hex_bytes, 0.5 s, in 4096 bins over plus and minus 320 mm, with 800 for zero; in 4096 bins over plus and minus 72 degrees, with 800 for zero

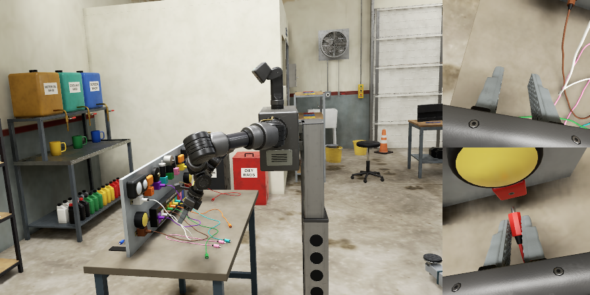R -194 689 2516, -58 81 12, 21 1 98, 15. L -207 601 1639, -49 87 7, 15 0 99, 33. Base. Camera 1584, -1 17 98, 100 5 0

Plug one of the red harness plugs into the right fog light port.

806801807800800800EE7800800800800800800B43800800800
